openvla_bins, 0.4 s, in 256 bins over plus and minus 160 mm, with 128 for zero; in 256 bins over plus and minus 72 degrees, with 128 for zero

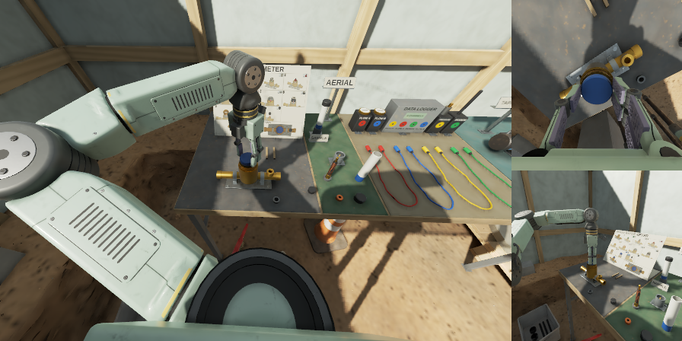R -26 -51 550, 0 65 76, 82 43 -37, 51. Camera 521, 0 -65 -76

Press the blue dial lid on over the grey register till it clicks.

128 130 131 128 128 128 88
